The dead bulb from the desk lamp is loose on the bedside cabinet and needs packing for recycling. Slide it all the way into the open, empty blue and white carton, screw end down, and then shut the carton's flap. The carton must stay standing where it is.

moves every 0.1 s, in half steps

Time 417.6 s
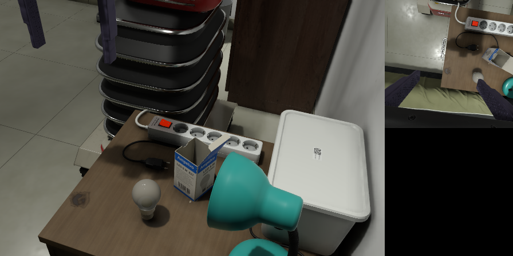C539 R453574389500600500595500470128

R500498500500500500460
R505502497500496500460
R512510492498490500460
R526526481496476499500
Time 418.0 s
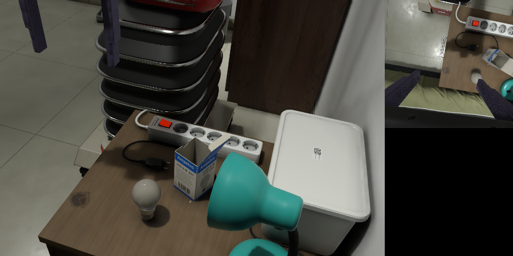C539 R454576388500600500597500476127

R541542470494462499500
R553556460494450499460
R561564451492442498463
R566572448490440498500
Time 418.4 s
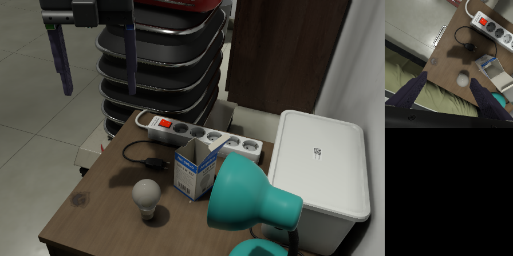C539 R467590379502600496599498515092

R565574450490438498500
R563578452490438498500
R561582453491438496500
R551580459491442496500
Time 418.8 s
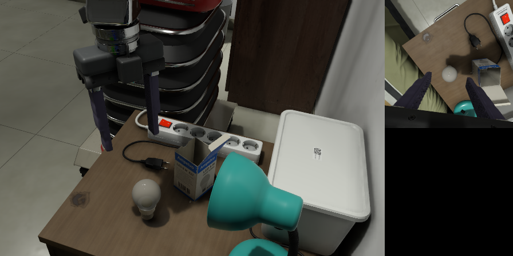C539 R480608369507599493581498558077

R541574468490448498500
R527560477492464498500
R517540485496484499500
R510520492498496500500
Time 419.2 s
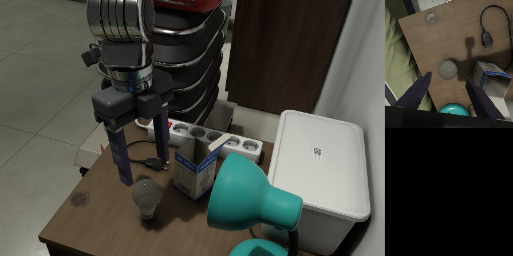C539 R486619364510599491567500575077

hold
hold
hold
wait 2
R500496502
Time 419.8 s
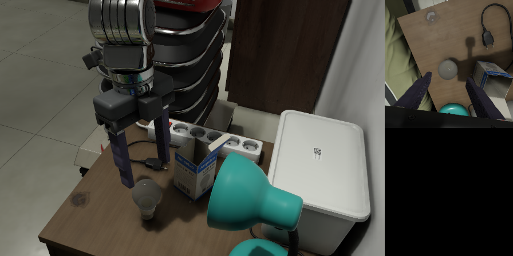C539 R486620364510599491567500574077

hold
hold
R498496502
R494496501
R490502500
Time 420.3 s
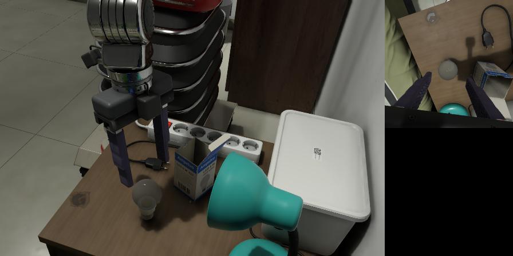C539 R485619364510599491567500574077

R492522500
R498540498
R503550495498498500500
R505548495498498500473
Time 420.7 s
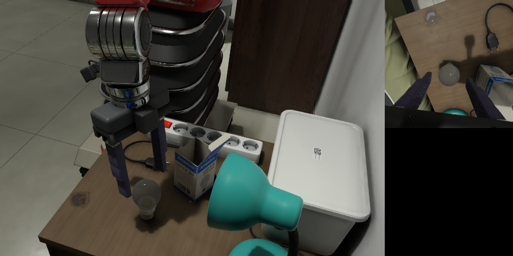C539 R484627364510599491566500575077

R505534497
R502520498
R502508500
R500500500
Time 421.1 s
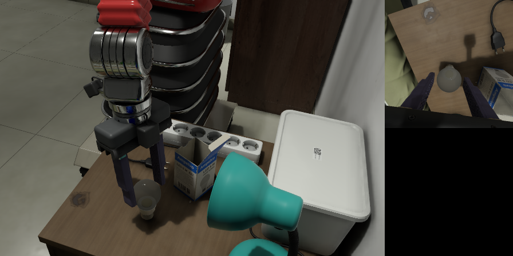C539 R485633363510599490566500575059

hold
hold
hold
R500496500500500500494
R502486500
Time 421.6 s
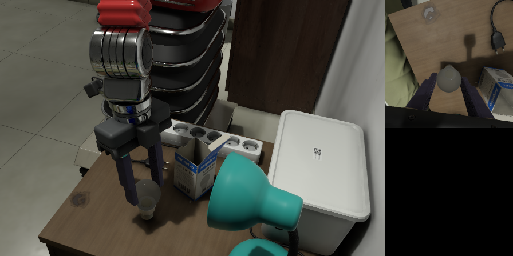C539 R485633363510599490566500575054

R502472500
R502448502
R503428505
R510412510
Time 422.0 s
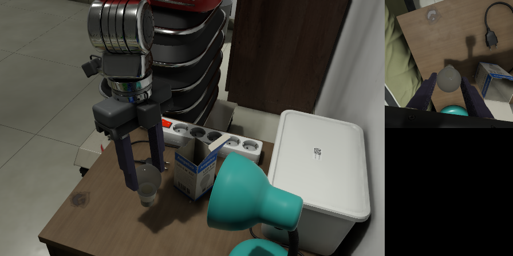C539 R486621364510599490566501575054

R519406518
R529410528
R541422541
R555446552
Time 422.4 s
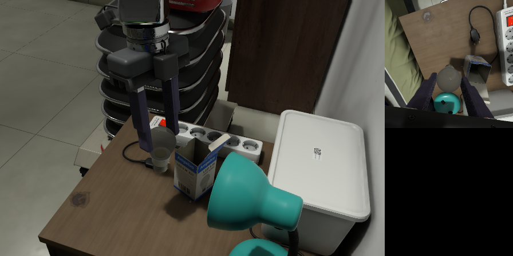C539 R493603371510599490566501575054

R565470560
R565490560
R556502554
R541506539
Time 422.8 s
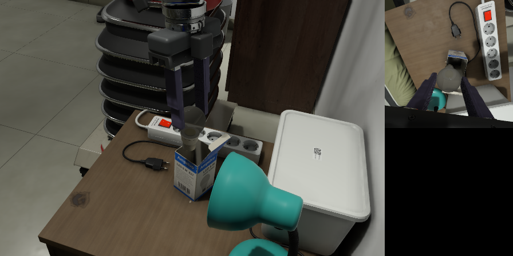C539 R506602383510599490566501575054

R526504524
R512500511
hold
R500498500
hold
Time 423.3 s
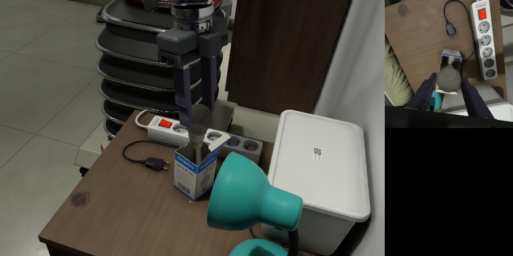C539 R508603385510599490566500575054

hold
hold
R502504500
R502516500
R502534500
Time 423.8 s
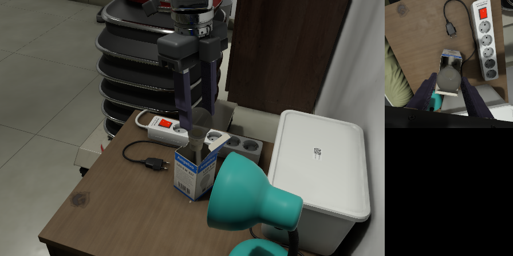C539 R508606385510599490566500575054

R502548502
R502556500
R502556500500502500500
R500548500
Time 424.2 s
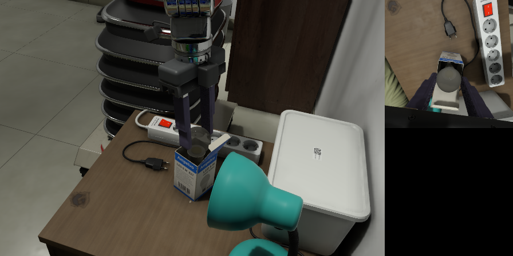C539 R508618385510599491567500575054

R500538500
R500526500
R500516500500500500510
R500506500500500500508
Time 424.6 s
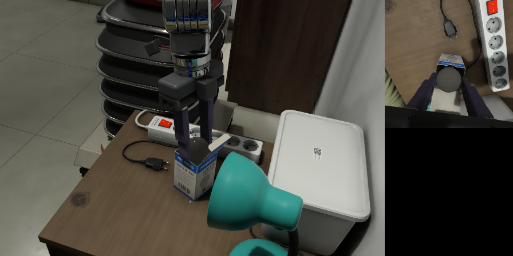C539 R508624385510599491567500575054

hold
hold
hold
hold
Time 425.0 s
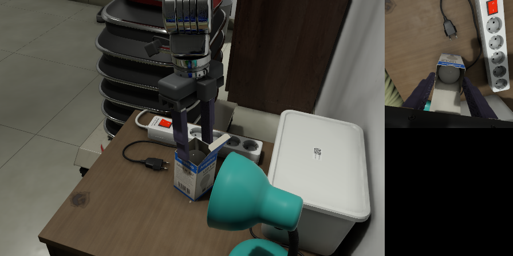C539 R508624385510599491567500575062

R500496502500500500460
R502490502500500500460
R504482503500500500460
R510470510500500500460
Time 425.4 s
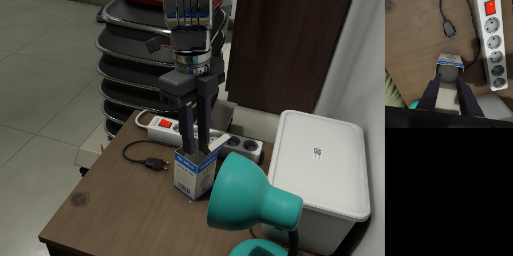C539 R509622386510599491567500574030

R516464520500500500465
R523466525
R527472528
R533482529
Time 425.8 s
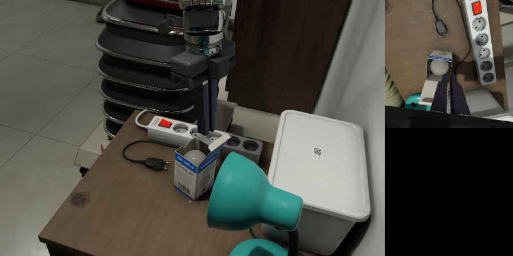C539 R514615391510599491567500574002

R535488528
R529492518
R520496510
R509500504
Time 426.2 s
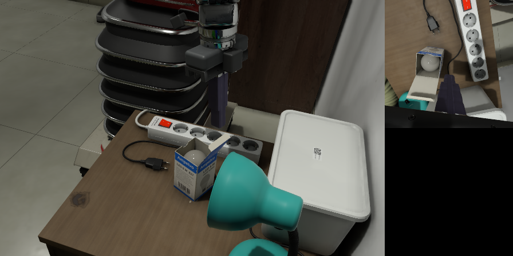C539 R520614395510599491567500574000

hold
hold
hold
R509496494
R519494486
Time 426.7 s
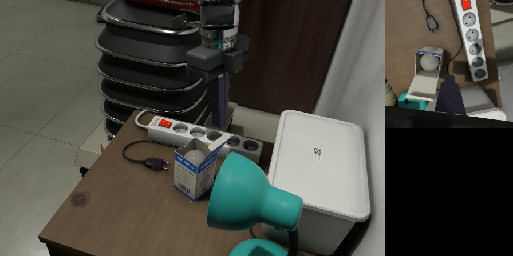C539 R520614394510599491567500574000

R529494475
R537496467498498500500
R541498459
R537498457
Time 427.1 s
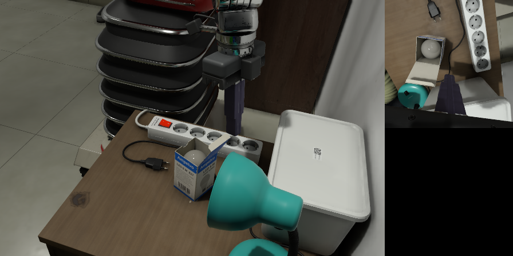C539 R528614387510599491566500575000

R521496457
R502498460
R485498462
R476498469
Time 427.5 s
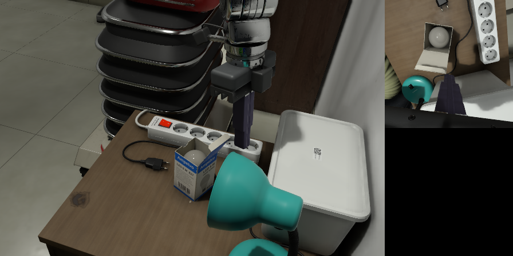C539 R529614378510599491566500575000

R470492486
R467490503
R466488518
R466488528
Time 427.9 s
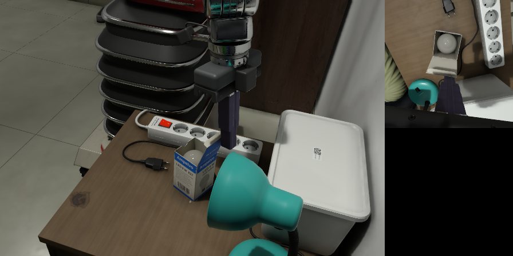C539 R523613378511599490566500575000

R465494532
R465502530
R470512529
R472520525
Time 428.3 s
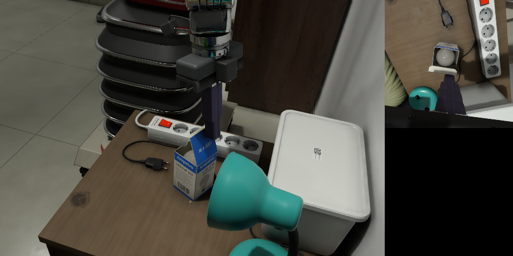C539 R515614384511599490566500575000

R478526520
R484528517
R490526510
R493522507
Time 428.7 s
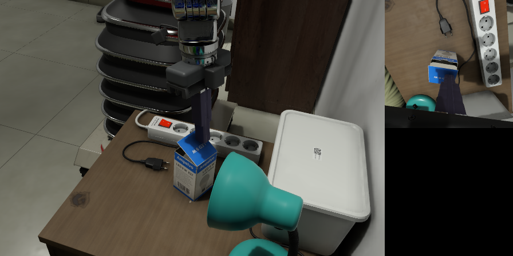C539 R511620388511599490566500575000

R497516504
R498510502
R500508502
R500508502
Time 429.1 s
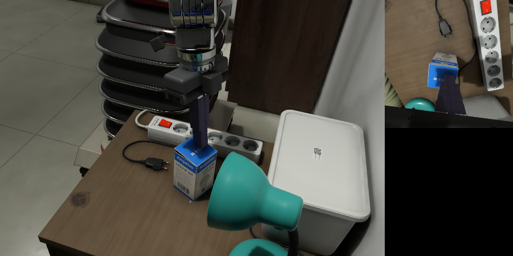C539 R511623388511599490566500575000

R500506502
R500504500
R500502500
hold
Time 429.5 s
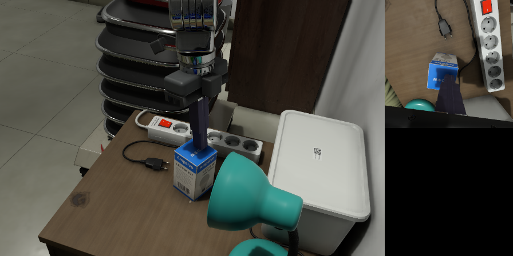C539 R511624388511599490566500575000

hold
R500488502500500500540
R497472504500500500540
R490448510500500500540
R480430518500500500540
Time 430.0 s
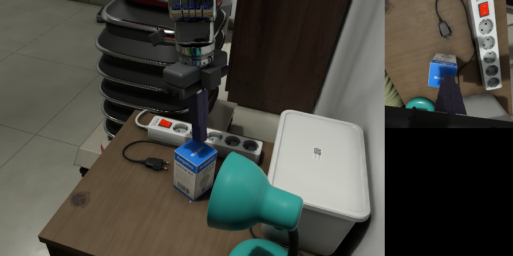C539 R510618389511599490566500575003

R472420525500500500540
R470426529502500500540
R475446523502500500540
R483468515500500500540
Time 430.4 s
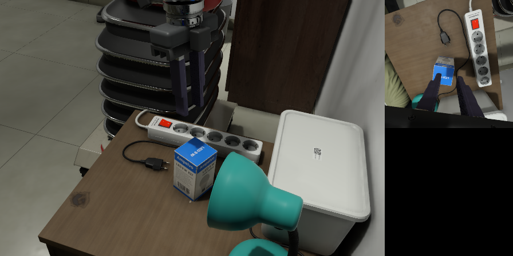C539 R504604394511599490566500575039

R492484509
hold
hold
hold
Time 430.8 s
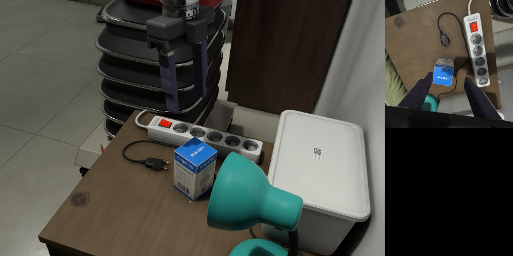C539 R503602395511599490566500575070

hold
hold
hold
hold
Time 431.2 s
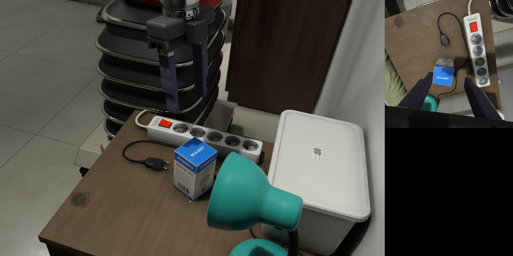C539 R503602395511599490566500575070

hold
hold
hold
hold
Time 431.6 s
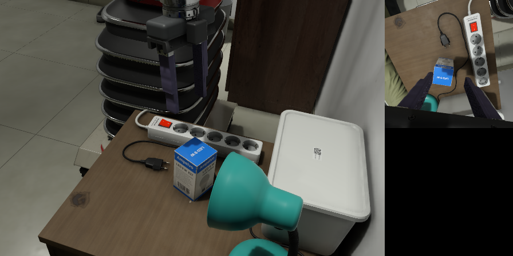C539 R503602395511599490566500575070

done
